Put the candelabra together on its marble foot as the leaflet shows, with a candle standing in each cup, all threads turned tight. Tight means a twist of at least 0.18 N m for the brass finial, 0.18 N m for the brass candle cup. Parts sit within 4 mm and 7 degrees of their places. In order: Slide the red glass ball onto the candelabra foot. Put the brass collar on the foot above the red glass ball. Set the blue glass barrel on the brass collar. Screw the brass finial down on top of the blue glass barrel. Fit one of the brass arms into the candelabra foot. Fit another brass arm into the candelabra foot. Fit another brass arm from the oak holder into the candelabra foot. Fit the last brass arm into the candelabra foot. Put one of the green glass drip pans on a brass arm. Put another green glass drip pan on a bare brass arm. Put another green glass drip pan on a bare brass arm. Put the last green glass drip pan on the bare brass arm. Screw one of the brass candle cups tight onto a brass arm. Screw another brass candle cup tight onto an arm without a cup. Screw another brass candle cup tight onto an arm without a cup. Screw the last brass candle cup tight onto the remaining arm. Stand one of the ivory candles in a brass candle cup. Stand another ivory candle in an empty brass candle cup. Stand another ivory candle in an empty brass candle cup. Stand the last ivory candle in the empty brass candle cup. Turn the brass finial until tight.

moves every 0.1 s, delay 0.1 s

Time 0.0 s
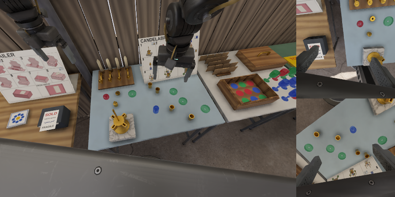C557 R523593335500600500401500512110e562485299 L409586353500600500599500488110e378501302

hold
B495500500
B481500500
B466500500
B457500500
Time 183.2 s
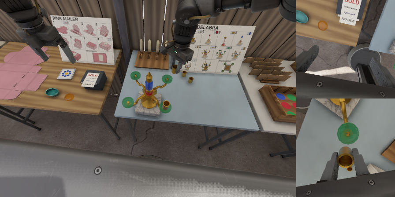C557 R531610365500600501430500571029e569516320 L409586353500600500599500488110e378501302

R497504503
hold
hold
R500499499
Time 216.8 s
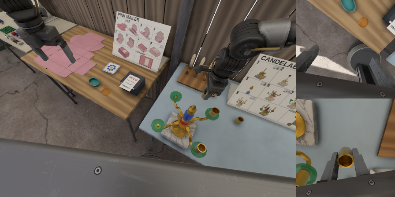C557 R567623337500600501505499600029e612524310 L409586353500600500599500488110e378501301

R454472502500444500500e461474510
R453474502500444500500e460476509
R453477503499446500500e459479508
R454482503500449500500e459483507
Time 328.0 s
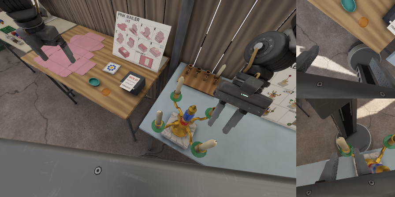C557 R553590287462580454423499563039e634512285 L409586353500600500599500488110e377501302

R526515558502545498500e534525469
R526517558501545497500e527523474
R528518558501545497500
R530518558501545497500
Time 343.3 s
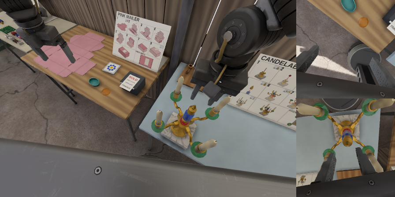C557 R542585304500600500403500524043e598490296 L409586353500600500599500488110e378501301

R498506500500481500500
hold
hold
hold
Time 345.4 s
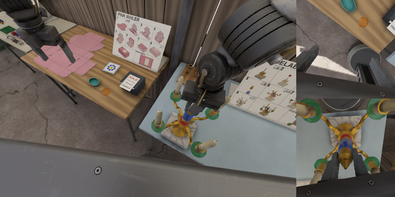C557 R541604304500600500417500556027e593500307 L409586353500600500599500488110e378501302

R500500500500563500500e499495498
R500500500500563500500
R500500500500564500500e497494497
R500500500500565500500
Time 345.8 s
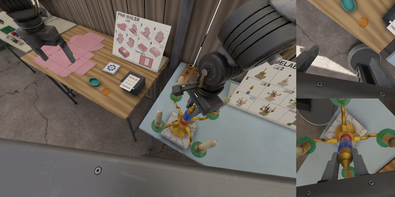C557 R541604304500600500486500599027e592499306 L409586353500600500599500488110e378501302

R500500500500564500500
R500500500500564500500e497495497
R500500500500563500500
R500500500500564500500
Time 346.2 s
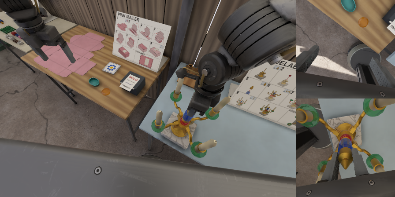C557 R541604304500600500564500577027e591497305 L409586353500600500599500488110e377501301

R500500500500565500500e496495498
R500500500500565500500
R500500500500564500500
R500500500500563500500e497495497
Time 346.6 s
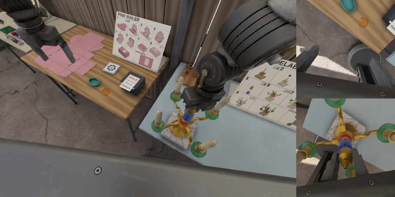C557 R541604304500600500600500503027e590496305 L409586353500600500599500488110e377501302

R500500500500564500500
R500500500500565500500e495494496
R500500500500564500500
R500500500500564500500e496495497
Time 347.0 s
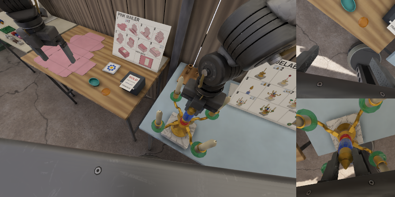C557 R541604304500600500569500428028e589494303 L409586353500600500599500488110e377501302

R500500500500564500500
R501500500500564500500e496495497
R500500500500565501500
R500500500500565500500e496495497
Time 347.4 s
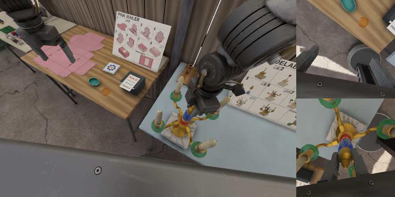C557 R541604304500600500493500400028e587492302 L409586353500600500599500488110e378501301

R500500500500561500500
R501500500500541500500
R500500500500520500500
R500500500500505500500
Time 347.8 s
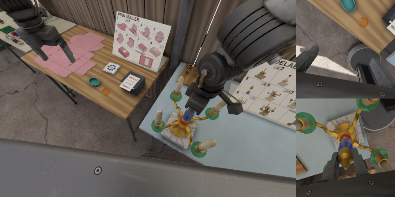C557 R541604304500600500433500426028e587491302 L409586353500600500599500488110e378501302

hold
hold
R500500500500501500512
hold
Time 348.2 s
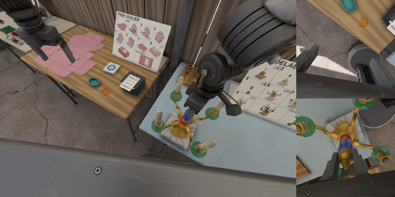C557 R541604304500600500432500427028e587491302 L409586353500600500599500488110e378501301

hold
hold
R500497500
R500490500
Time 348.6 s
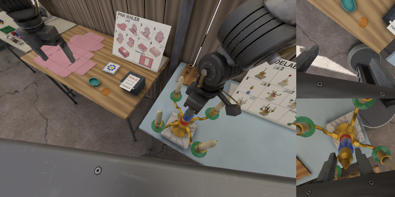C557 R541604304500600500431500427040e587491302 L409586353500600500599500488110e378501301

R500482500e505485485
R500475500e507481480
R500468499e509478475
R500461500e512477470
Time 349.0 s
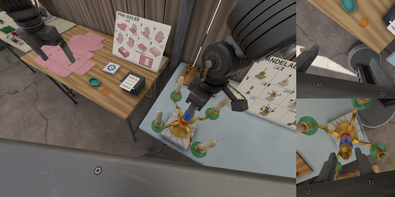C557 R541595304500600500431500427040e589485295 L409586353500600500599500488110e378501301

R501455500500500500540e513476465
R501451500500500500540e513477463
R500456500500500500540e510480467
R500467499500500500540
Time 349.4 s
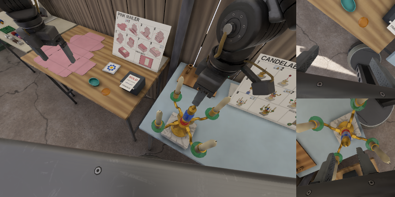C557 R541577304500600500431500427060e594476281 L409586353500600500599500488110e377501302

R500481500500500500540
R500492500500500500535
hold
hold
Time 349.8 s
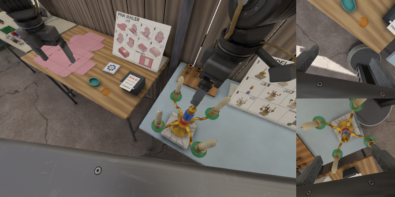C557 R541572303500600500431500427110e595474278 L409586353500600500599500488110e378501301

R500500500
hold
hold
hold
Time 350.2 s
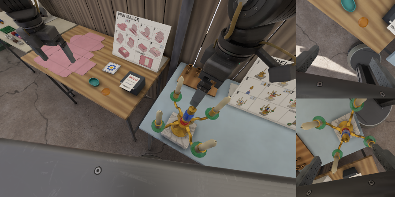C557 R541572304500600500431500427110e595474278 L409586353500600500599500488110e378501302

hold
hold
hold
hold
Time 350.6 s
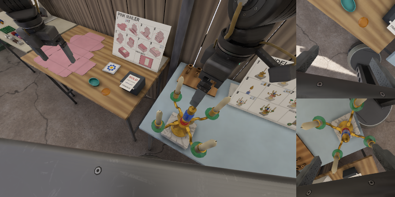C557 R541572304500600500431500427110e595474278 L409586353500600500599500488110e377501301

done
